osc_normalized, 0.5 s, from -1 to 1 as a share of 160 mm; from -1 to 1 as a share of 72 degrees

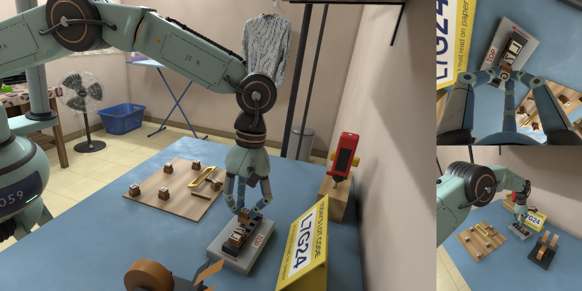R 642 135 91, 0 -7 -100, -99 11 -1, 13, tips 0 -26 147, 7 5 147, -8 6 148. Base. Camera 769 -322 442, -35 85 -40, 91 41 5

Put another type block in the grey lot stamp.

[-0.001, -0.001, -0.029, -0.003, 0.001, 0.006, 1.00, 0.000, 0.000, 0.000, 0.000, 0.000, 0.000, 0.000, 0.000, 0.000, 0.000, 0.000, 0.000]
